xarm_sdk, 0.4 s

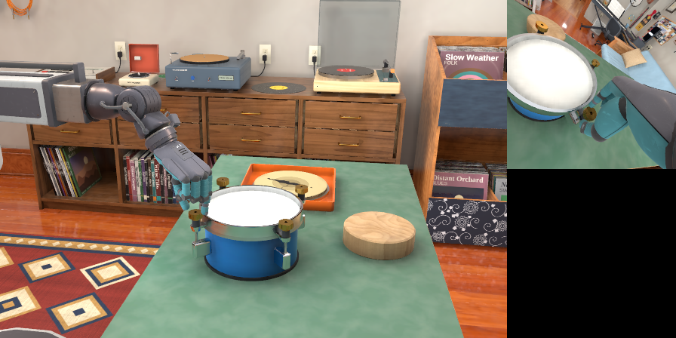R 581 -360 146, 0 0 -100, 72 -69 0, 13, tips 16 26 122, 15 72 123, 6 36 86, -9 31 78, -18 32 70. Base. Camera 449 -1343 592, 24 91 -35, 97 -25 0
arm.set_servo_cartesian([581.1, -359.5, 145.5, -179.8, -0.1, 46.2])
arm.set_gripper_position(119)
arm.move_thumb(16.3, 25.8, 122.1)
arm.move_index(15.3, 72.0, 123.1)
arm.move_middle(6.0, 35.9, 86.5)
arm.move_ring(-9.1, 31.5, 78.3)
arm.move_little(-18.3, 32.4, 70.0)
base.move(0.0, 0.0, 0.0)

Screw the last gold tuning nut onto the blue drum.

arm.set_servo_cartesian([582.7, -369.6, 154.3, -179.7, -0.1, 46.1])
arm.set_gripper_position(160)
arm.move_thumb(14.5, 22.2, 122.0)
arm.move_index(15.1, 72.9, 123.0)
arm.move_middle(5.9, 35.9, 85.7)
arm.move_ring(-9.2, 31.3, 77.6)
arm.move_little(-17.8, 32.8, 70.5)
base.move(0.0, -0.2, 0.0)
